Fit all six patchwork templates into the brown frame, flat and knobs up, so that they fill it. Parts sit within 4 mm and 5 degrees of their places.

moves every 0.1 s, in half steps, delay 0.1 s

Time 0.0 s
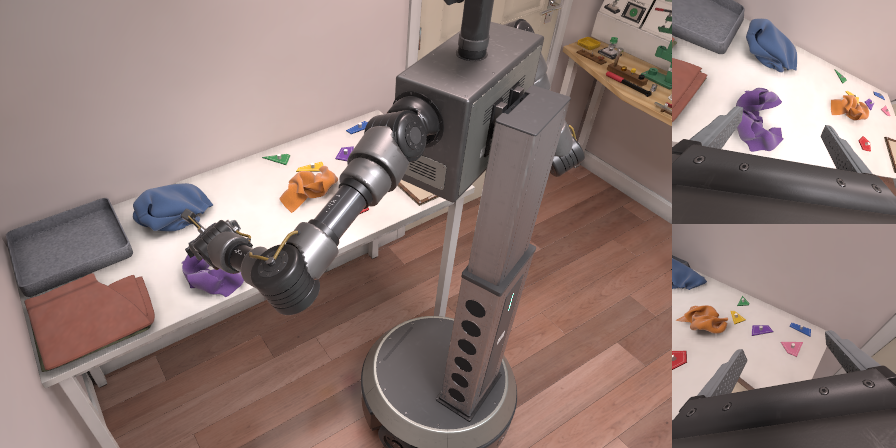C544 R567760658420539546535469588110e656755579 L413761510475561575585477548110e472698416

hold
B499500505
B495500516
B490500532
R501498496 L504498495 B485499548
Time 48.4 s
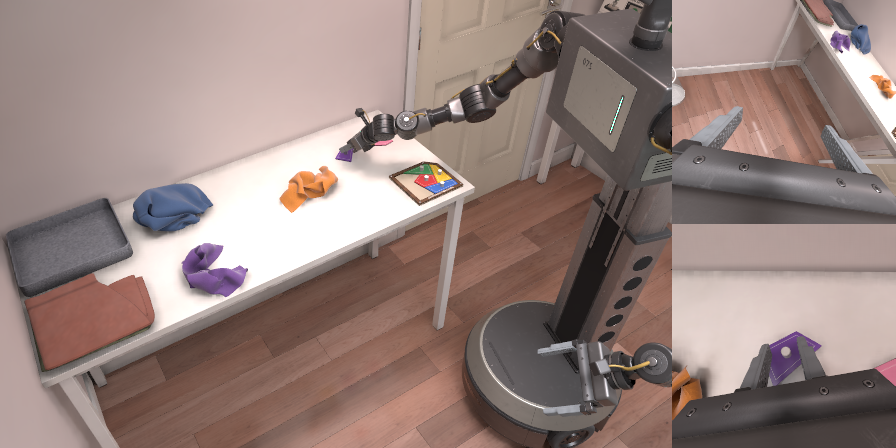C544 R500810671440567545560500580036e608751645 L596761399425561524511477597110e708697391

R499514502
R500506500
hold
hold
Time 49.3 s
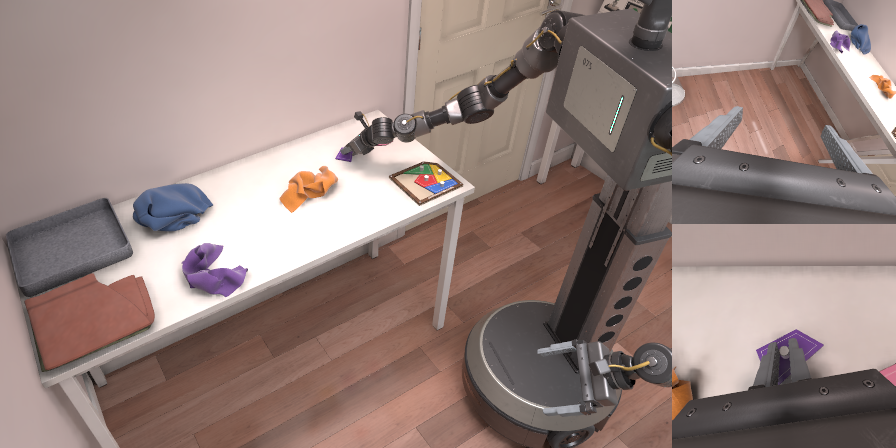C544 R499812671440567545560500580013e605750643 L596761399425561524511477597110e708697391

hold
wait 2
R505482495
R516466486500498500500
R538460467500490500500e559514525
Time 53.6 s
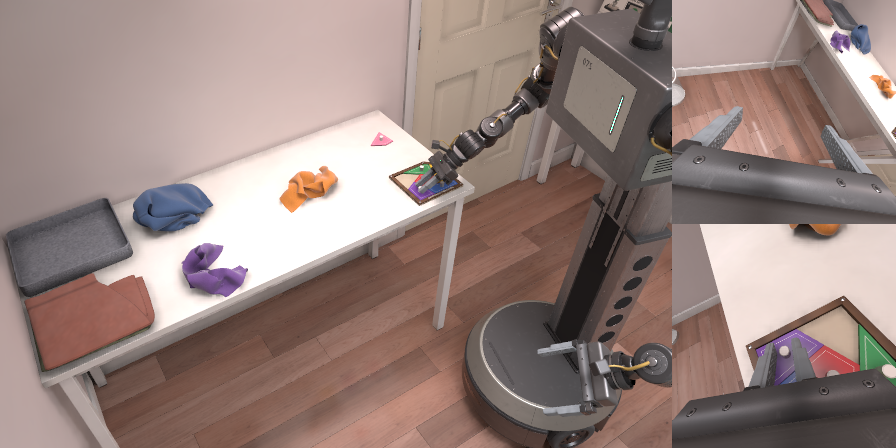C544 R561811612428567482476500597029e662748662 L596761399425561524511477597110e708697391

hold
hold
R499478502
R495456509500504500500
R478450535501514496500
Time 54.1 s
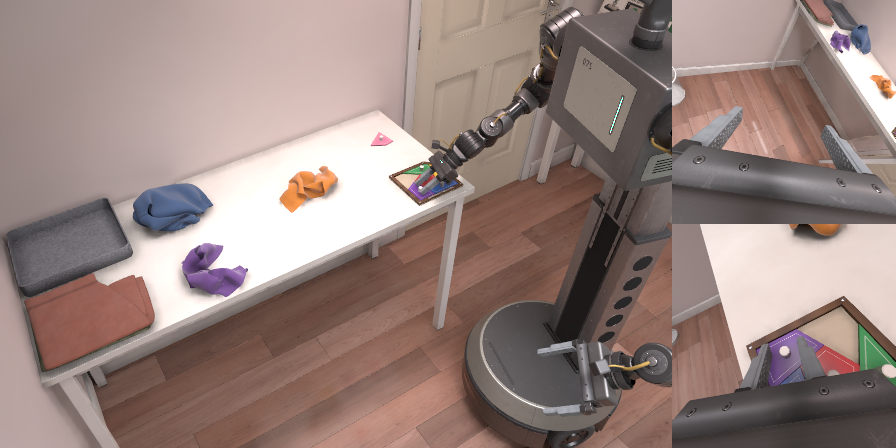C544 R561810612428567482476500597036e662748662 L596761399425561524511477597110e708697391

R462456562500526494500
R452466576500534492500e471494513
R456478575500538492500
R461486572502538494500
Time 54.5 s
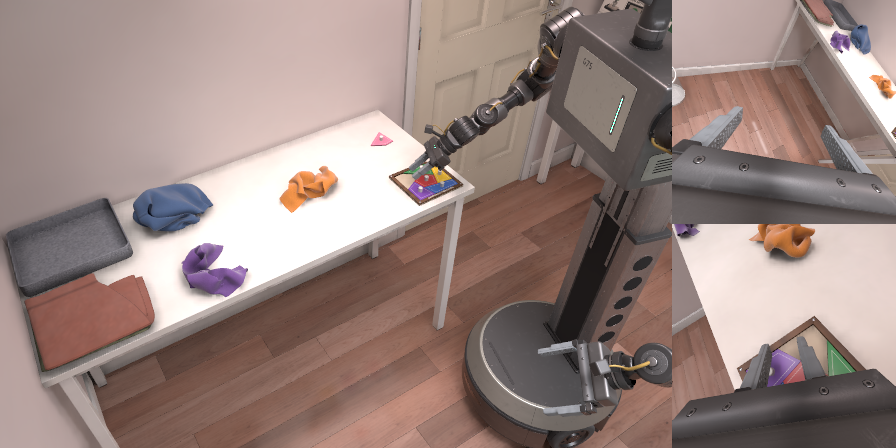C544 R554801623428569493491501600036e658745667 L596761399425561524511477597110e708697391

R466490567501538496500
R472492563501540496500
R472494561499540498500
R475496558499540498500
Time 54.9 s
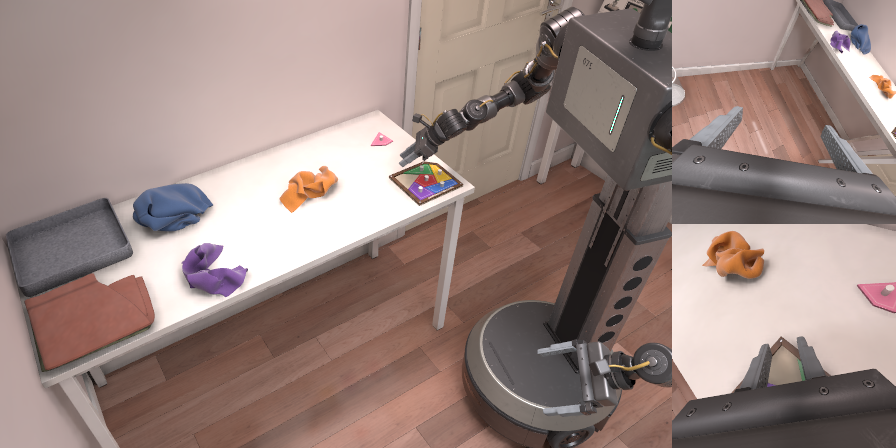C544 R547798637432572513519500598036e653747664 L596761399425561524511477597110e708697391

R478498554501540498500
R481498553501540498500
R483498551501540498500
R485500548501538498500e456504494
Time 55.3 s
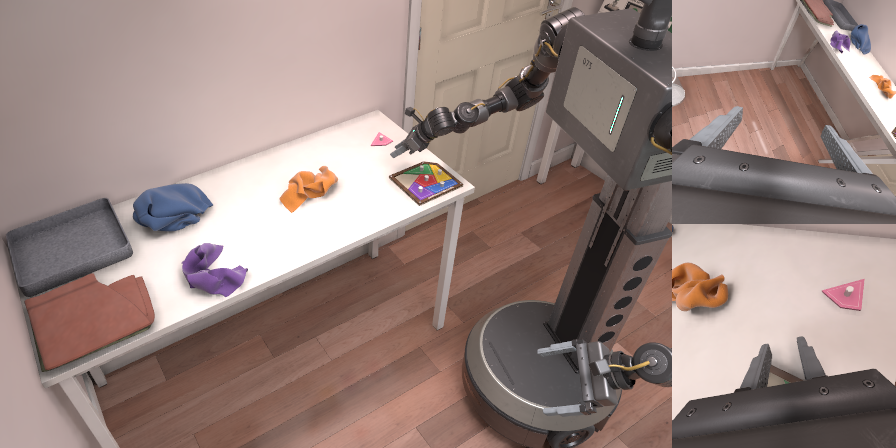C544 R542798648439573531545501589036e648751660 L596761399425561524511477597110e708697391

R485500548500538500500e448498500
R486500548500540500500e445492505
R489500547502540501500
R489502545502540499500
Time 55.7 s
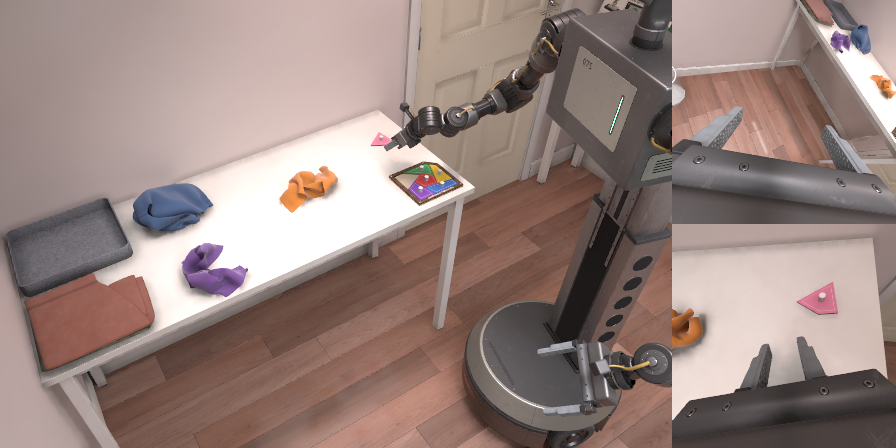C544 R539798658450573546568501573036e638751659 L596761399425561524511477597110e708697391

R489502545501538498500
R490502543500538500500
R493502540500540500500
R493500540502540501500
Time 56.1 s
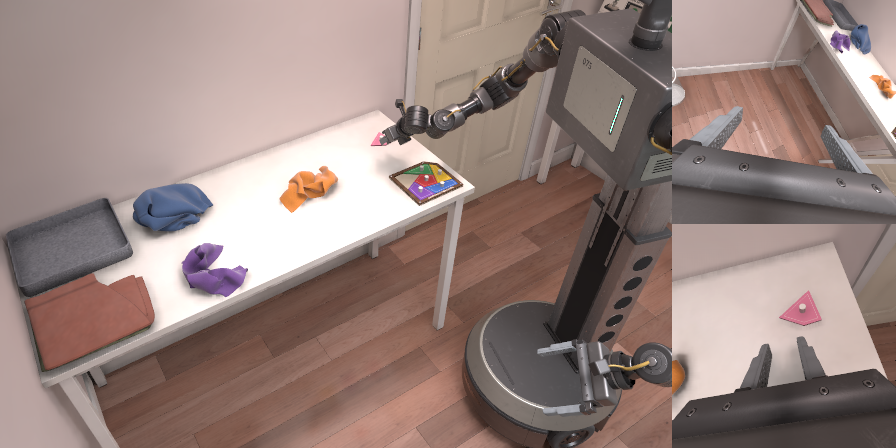C544 R537798667464573558585500552036e626748660 L596761399425561524511477597110e707697391

R493502540502540501500
R494504538502538501500
R496504536500538500500
R496504536500540500500
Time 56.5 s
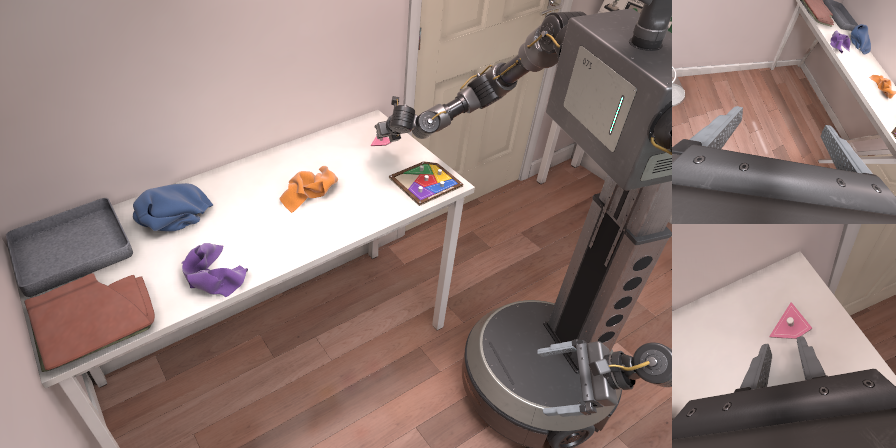C544 R536799675482572566596500526036e616746658 L596761399425561524511477597110e708697391

R496506536502540501500
R497508534502538499500
R497508532502538499500
R497508532502536501500
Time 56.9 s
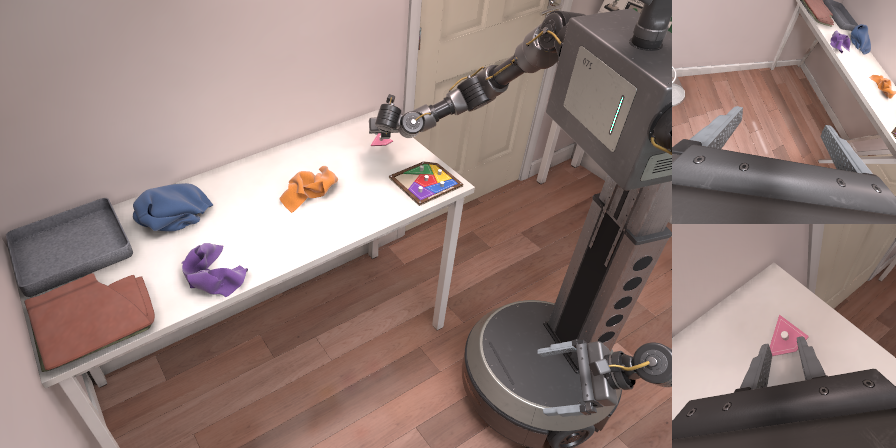C544 R535800682501572570600500499036e606745652 L596761399425561524511477597110e708697391

R496510528502532501500e446492456
R498514522500526500500
R498516514500520500500
hold
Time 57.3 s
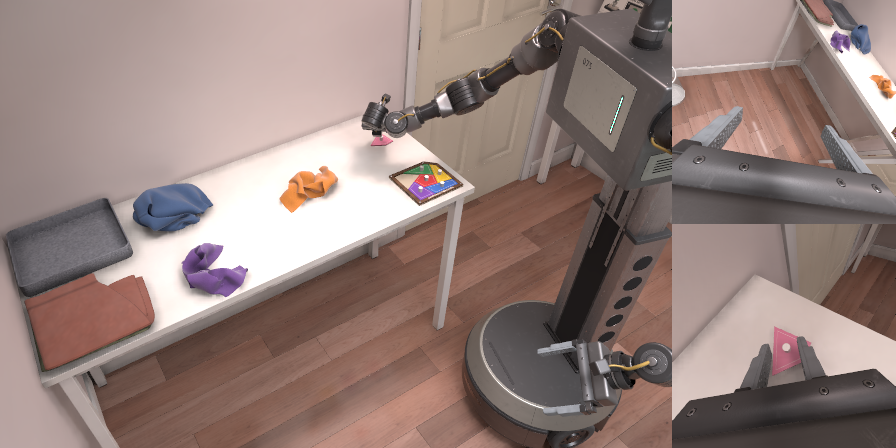C544 R534803688517571568597500476036e595743644 L596761399425561524511477597110e708697391

hold
hold
R502500501500500500500
hold
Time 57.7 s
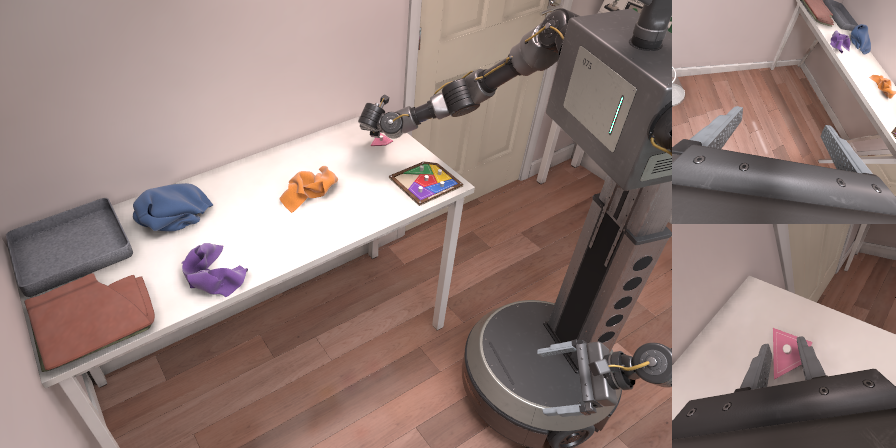C544 R534804689520571567596500471036e593743642 L596761399425561524511477597110e708697391

R501510504
R503528513502500499500
R506538516
R505534512
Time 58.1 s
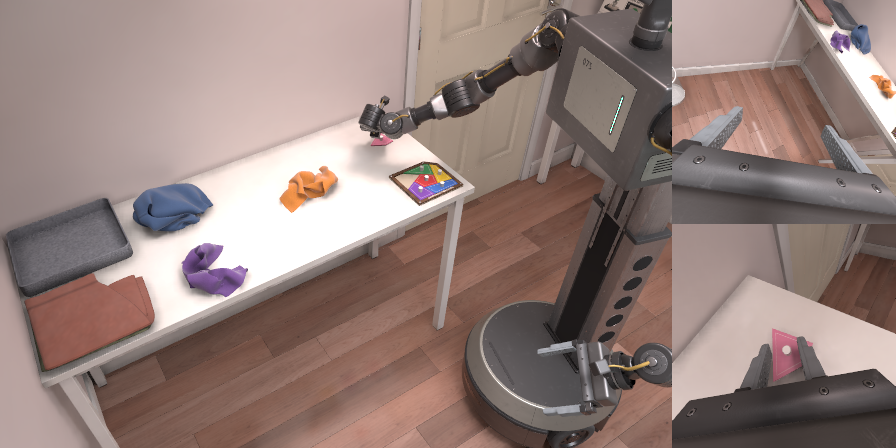C544 R535806690521571568596500471036e592743640 L596761399425561524511477597110e708697391

R502524507
R499514502
R500508500
hold
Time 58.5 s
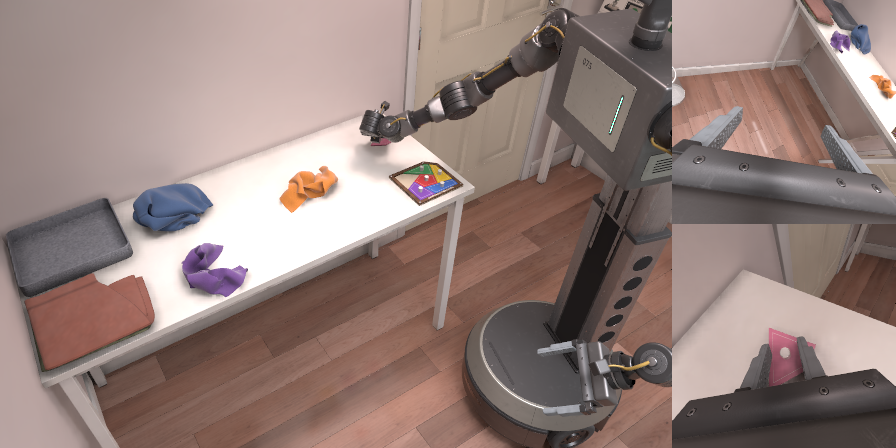C544 R535812692521570568596500471036e590743637 L596761399425561524511477597110e708697391

hold
hold
R500500500500500500464
hold
hold
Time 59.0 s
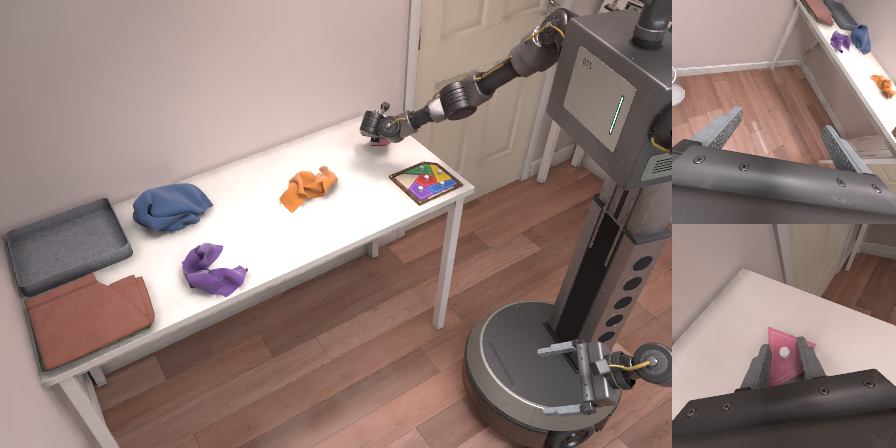C544 R535812692521570568596500471036e590743637 L596761399425561524511477597110e708697391

hold
hold
hold
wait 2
R501482498500496500500
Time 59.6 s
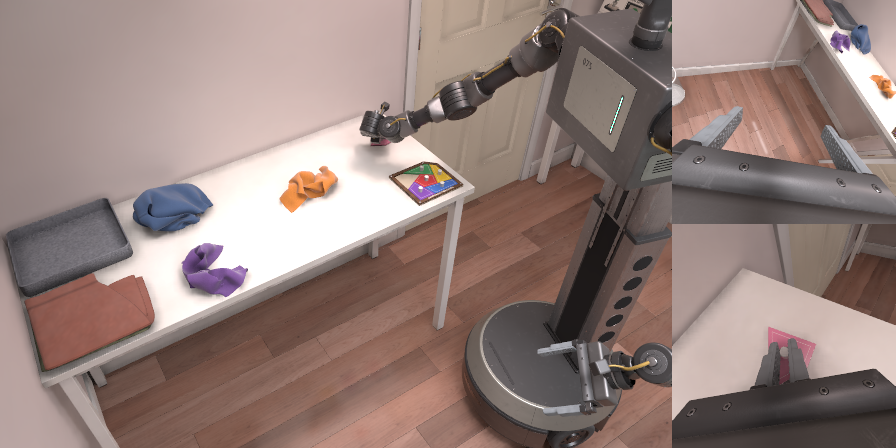C544 R535812692521570568596500471013e590743637 L596761399425561524511477597110e708697391

R501466496500492500500
R502466492500480500500
R504478487500468500500
R505486481500460500500
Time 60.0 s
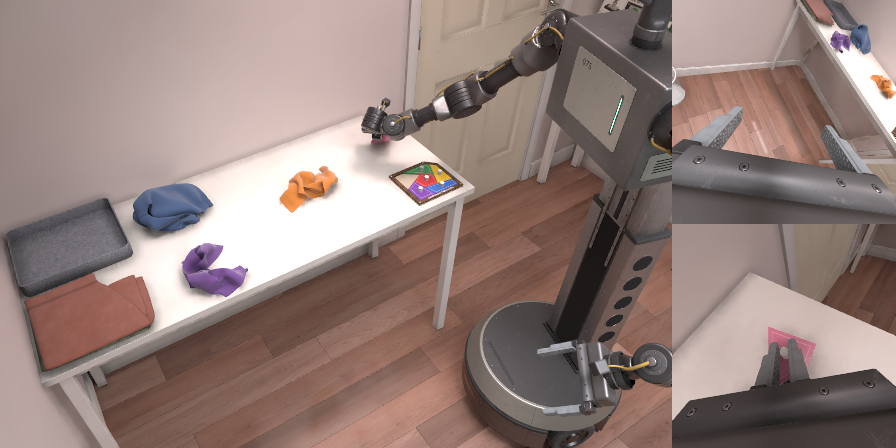C544 R535807691516570569597500477013e596745642 L596761399425561524511477597110e708697391

R506488479500460500500
R505490481500460500500
R503494480500460500500
R503494480500460500500
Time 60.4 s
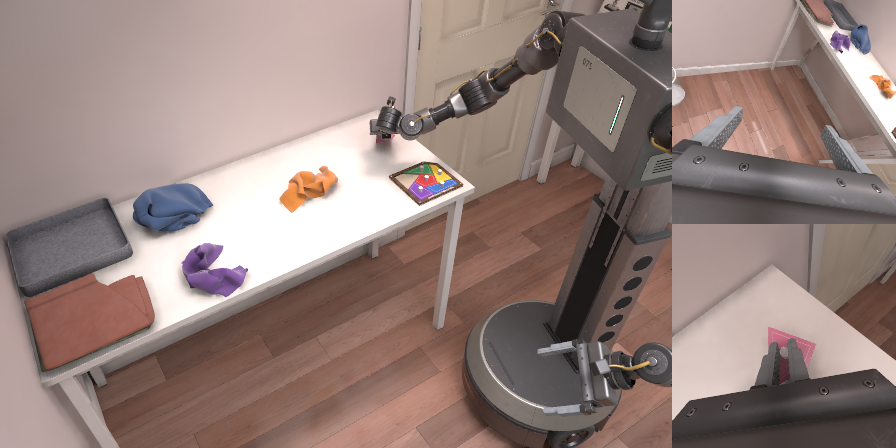C544 R536805687496570571600500505013e610748652 L596761399425561524511477597110e708697391

R504494478500460500500
R504494478500460500500e560510515
R504494478500458500500
R505496476500458500500
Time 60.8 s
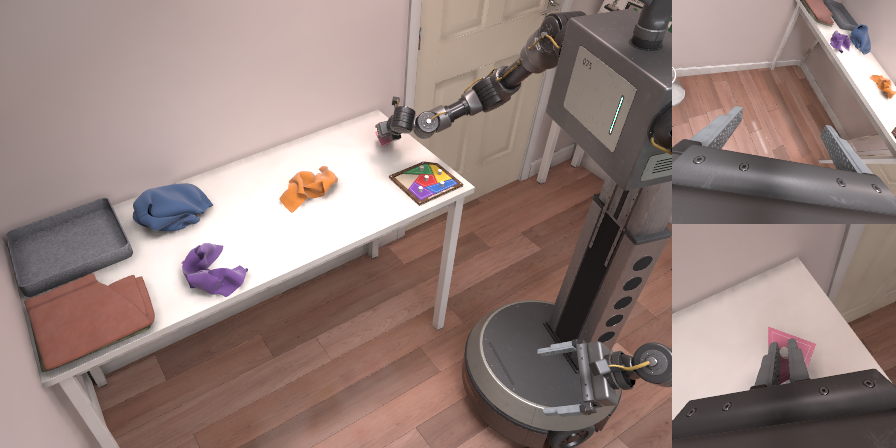C544 R537803683476570567594500533013e622749657 L596761399425561524511477597110e708697391

R505496476500460500500
R505496476500460500500
R505496476500458500500
R505498474499460502500
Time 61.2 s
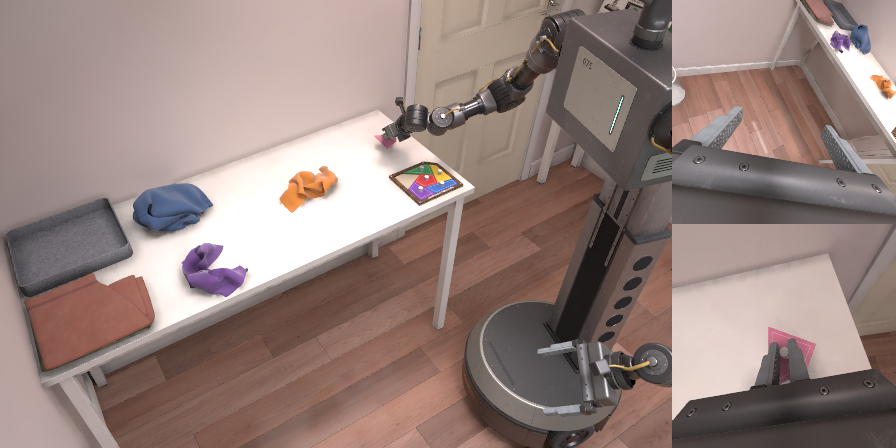C544 R538803678458571557581499559013e635751659 L596761399425561524511477597110e708697391

R505498474499460502500e557506497
R505496474500460500500
R506496473498458499500
R506498473498458499500
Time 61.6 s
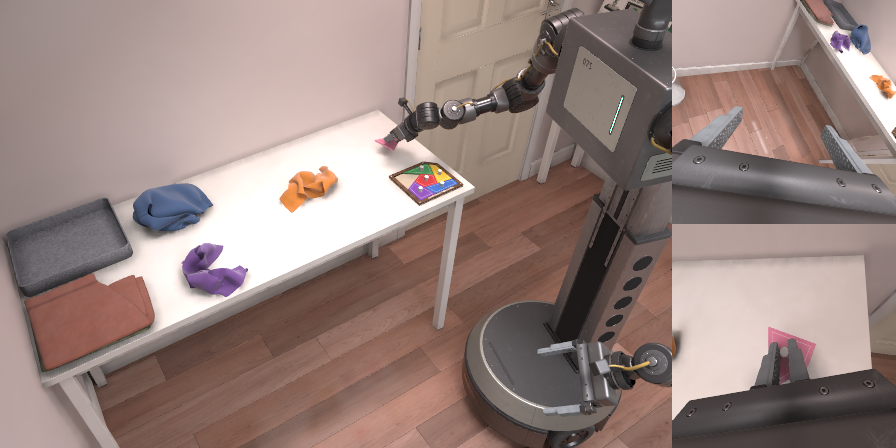C544 R539802673444570543561500580013e646752659 L596761399425561524511477597110e708697391

R508500473500458500500
R508498473500460500500
R506498471498460499500
R506498471498460499500
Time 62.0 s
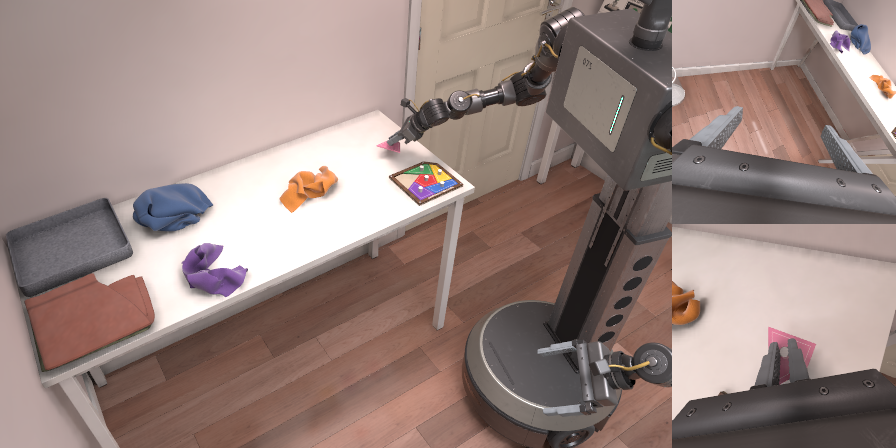C544 R540801667434570525535499594013e652748664 L596761399425561524511477597110e708697391

R507498469500458500500
R509498469500458500500e504470530
R509498469500458500500
R509500469498460499500
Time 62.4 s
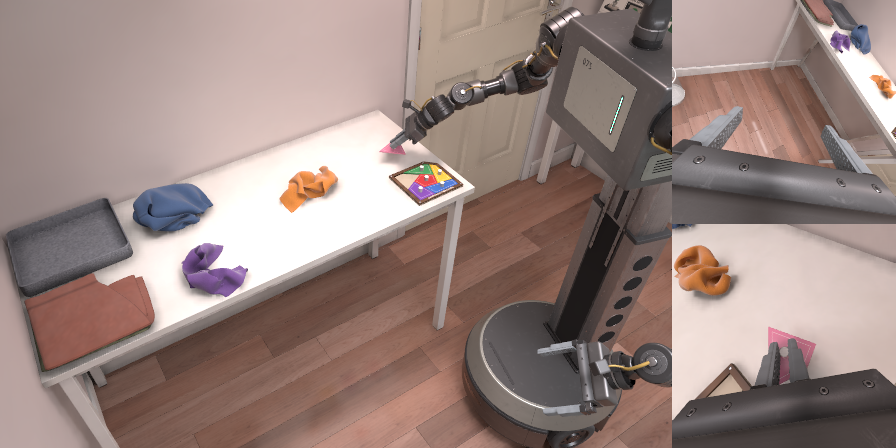C544 R542801661429571505507500600013e654741671 L596761399425561524511477597110e708697391

R509498469500460500500
R509500467500460500500
R510500465500458500500
R510498465498458499500
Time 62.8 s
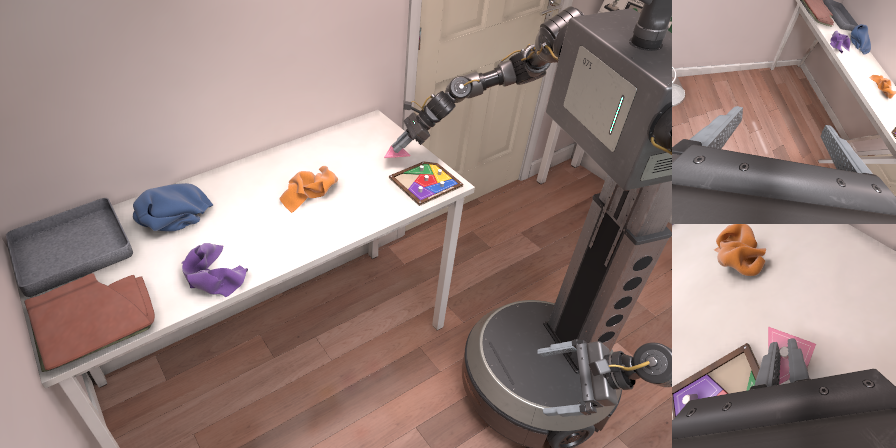C544 R544801654431571485478499598013e652735677 L596761399425561524511477597110e707697391

R510498465500460500500
R510500463500460500500
R512502464500458500500
R513500462498458499500
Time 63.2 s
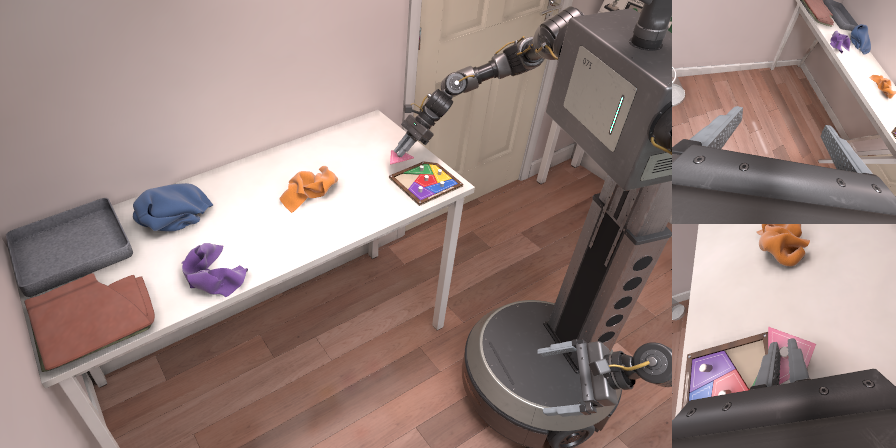C544 R546801647438571466451499587013e647730681 L596761399425561524511477597110e708697391

R513500460498460499500e465488507
R514502458500460500500
R514504458500460500500
R512504456500460500500
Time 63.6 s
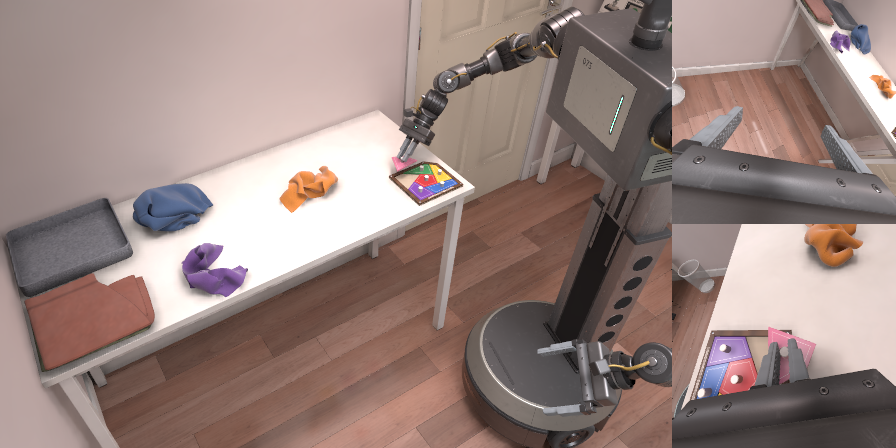C544 R549801639450570449428500570013e640727683 L596761399425561524511477597110e707697391

R514506456500462500500
R513508462500468500500
R510512472500476500500
R507518483498486499500
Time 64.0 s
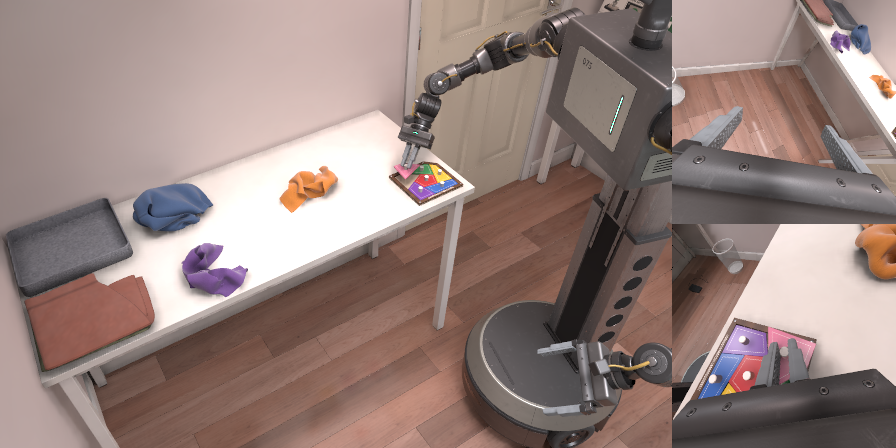C544 R551803630465570438413500549013e631726682 L596761399425561524511477597110e707697391

R502522492
R501520498
R500516500
R499508502502500501500
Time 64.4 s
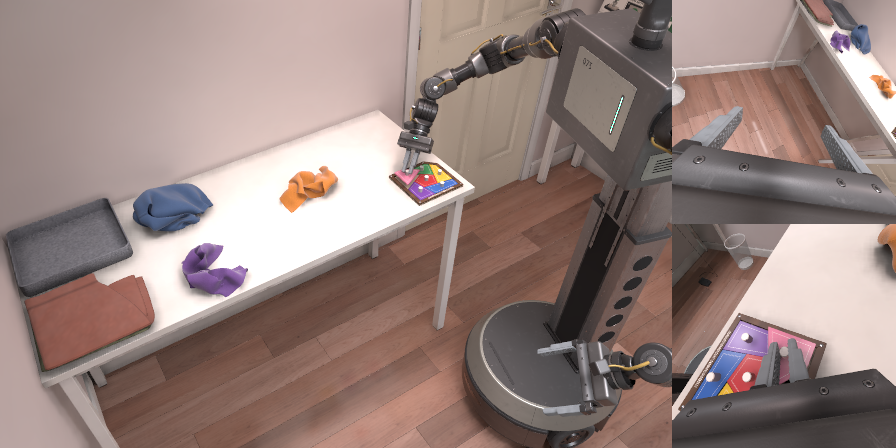C544 R552807628469570435410500543013e628728680 L596761399425561524511477597110e707697391

hold
hold
hold
R502504501
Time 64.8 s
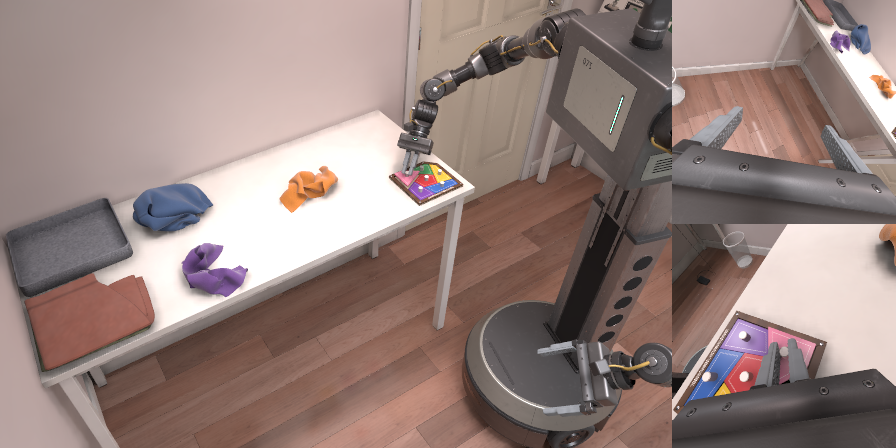C544 R552808628469570436410500543013e627728680 L596761399425561524511477597110e707697391

R502508501
R500512500
R500512500
R500512500
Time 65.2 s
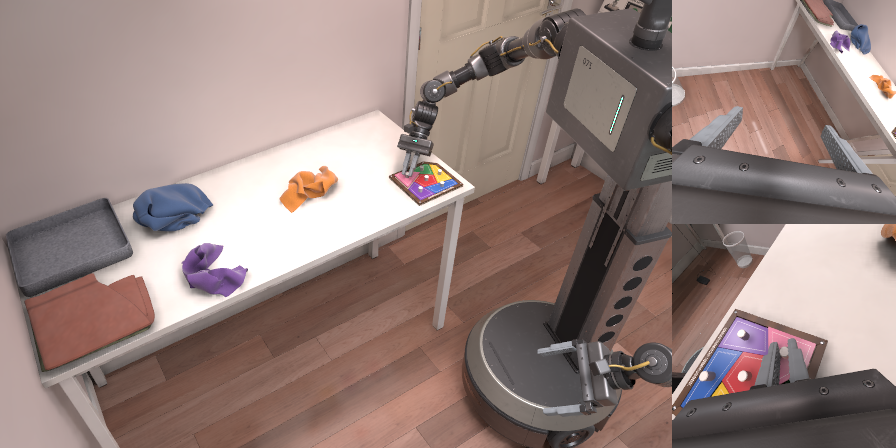C544 R552809628469570436410500543013e627729679 L596761399425561524511477597110e707697391

R500510500
R500506500
hold
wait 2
R499502502500500500523
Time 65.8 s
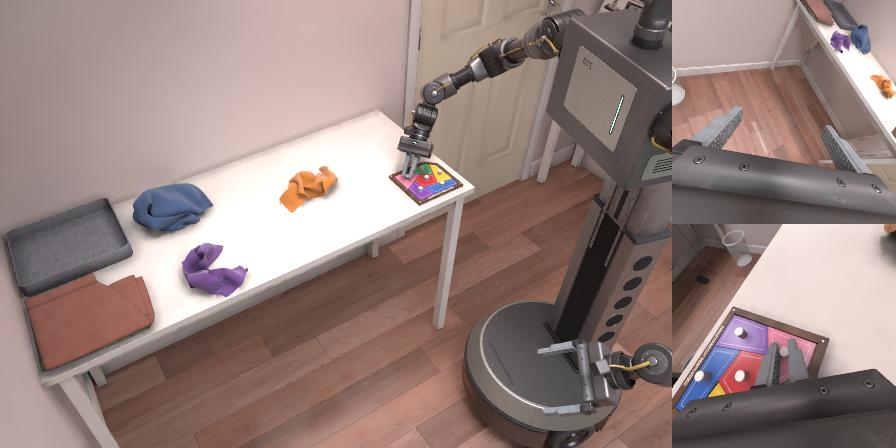C544 R552811628469570436410500543013e627730679 L596761399425561524511477597110e708697391

hold
hold
hold
hold
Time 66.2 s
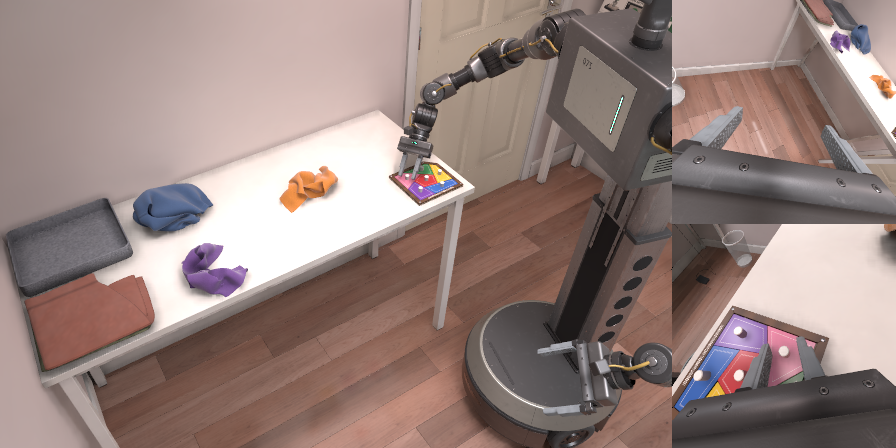C544 R552811628469570436410500543036e627730679 L596761399425561524511477597110e707697391

hold
R501478498
R501454502
R506428514e517458534
R515414529498500499540e525442542
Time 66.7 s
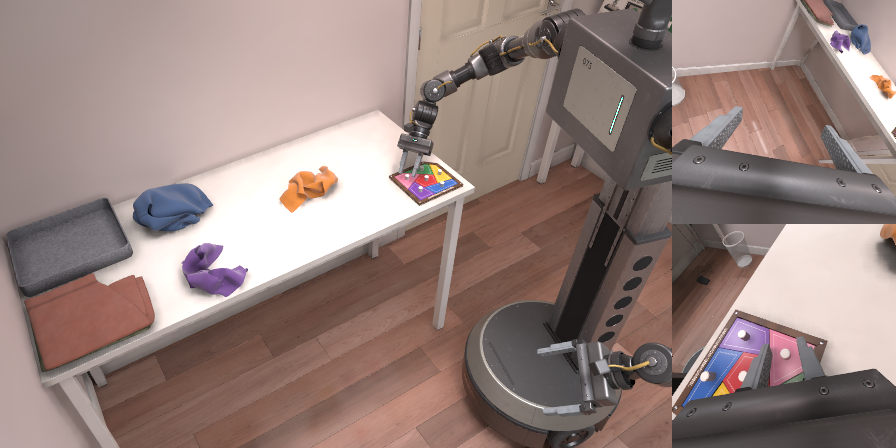C544 R552807628469570436410500543036e628727681 L596761399425561524511477597110e707697391

R522408546498500499540e530426548
R528412556498500499540e532416549
R531420561500498500540e534418543
R531430561500498500540e534430533
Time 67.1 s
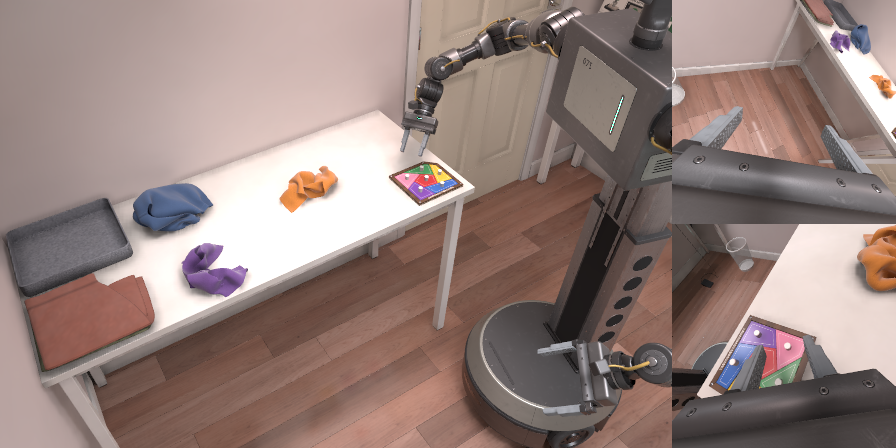C544 R556789637469570436410500544060e634713690 L596761399425561524512477597110e707697391

R527442553498500499536
R520458541
R512478524
hold
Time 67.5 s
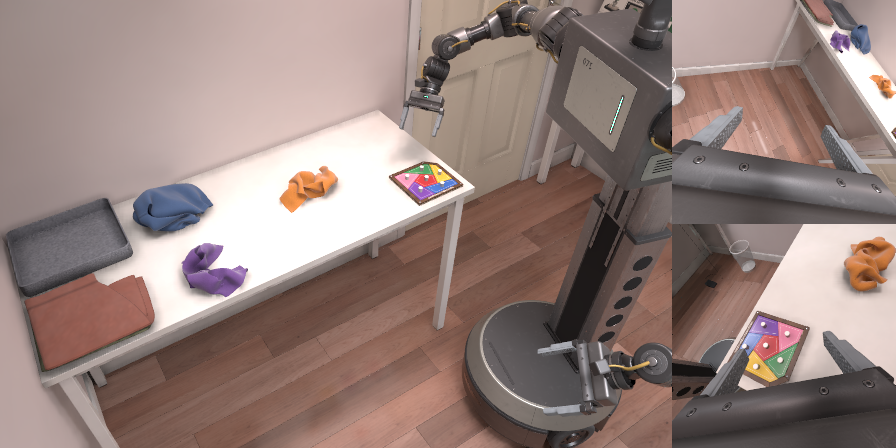C544 R561777647469570436410500543110e640702695 L596761399425561524511477597110e707697391

hold
hold
hold
hold
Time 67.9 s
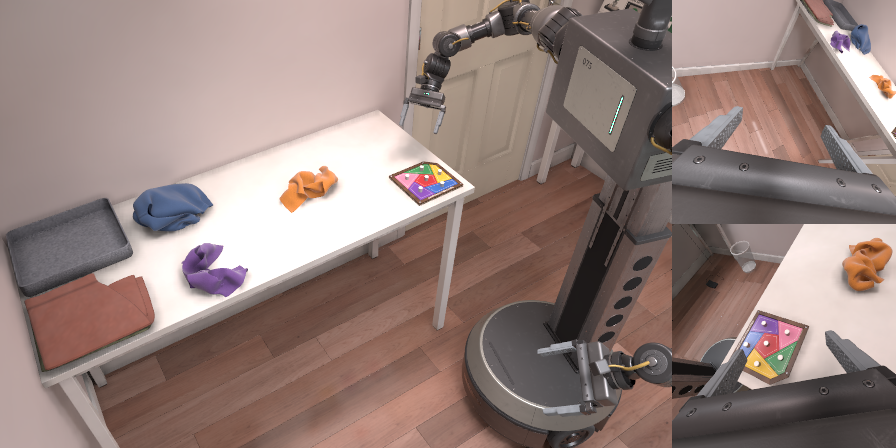C544 R562776648469570435410500543110e641702695 L596761399425561524511477597110e708697391

hold
hold
hold
hold
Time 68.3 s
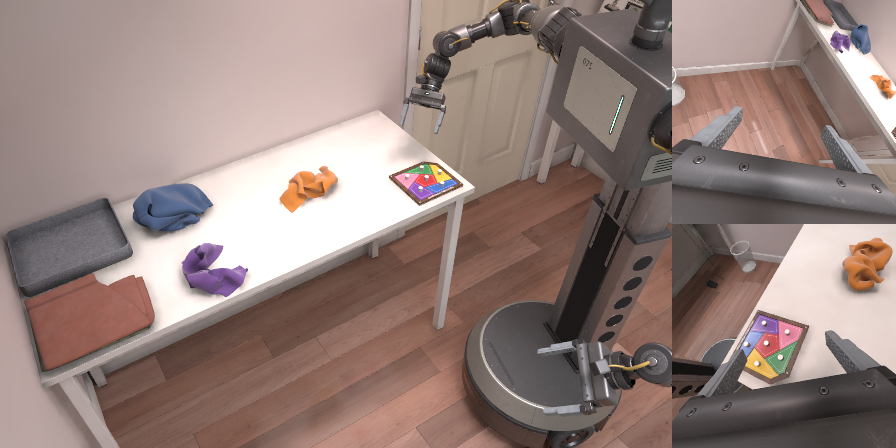C544 R562776648469570435410500543110e641702695 L596761399425561524511477597110e708697391

hold
hold
hold
hold
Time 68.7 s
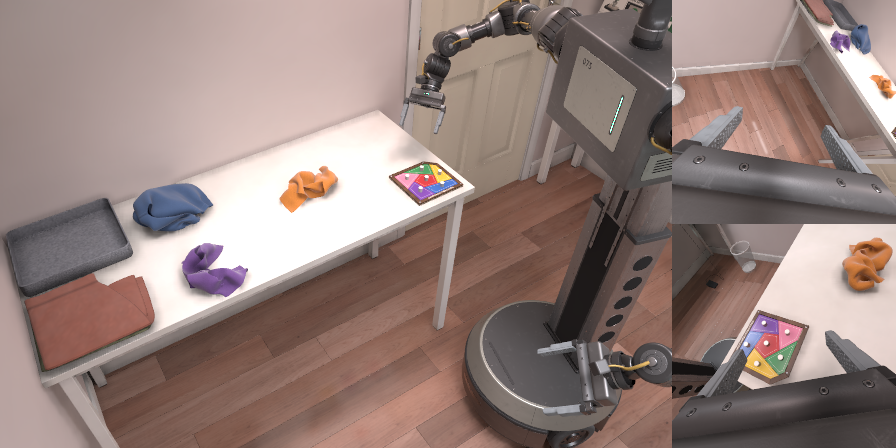C544 R562776648469570435410500543110e641702695 L596761399425561524511477597110e707697391

done
